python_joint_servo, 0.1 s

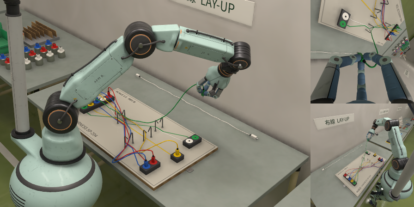R joints 38 37 66 33 95 -132, 483 -219 249, 2 60 -80, 1 80 60, 8, tips 0 -12 143, 12 4 145, -11 3 145. Torso joints 291. Base. Camera -597 -1103 1044, 58 62 -52, 73 -68 -1
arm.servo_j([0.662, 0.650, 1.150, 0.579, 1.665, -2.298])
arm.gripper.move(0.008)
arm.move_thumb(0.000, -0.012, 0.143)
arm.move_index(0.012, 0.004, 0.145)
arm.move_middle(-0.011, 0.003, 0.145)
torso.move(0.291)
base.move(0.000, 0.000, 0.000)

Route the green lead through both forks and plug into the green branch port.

arm.servo_j([0.665, 0.687, 1.182, 0.574, 1.603, -2.335])
arm.gripper.move(0.000)
arm.move_thumb(0.000, -0.010, 0.143)
arm.move_index(-0.004, 0.000, 0.136)
arm.move_middle(0.003, 0.002, 0.138)
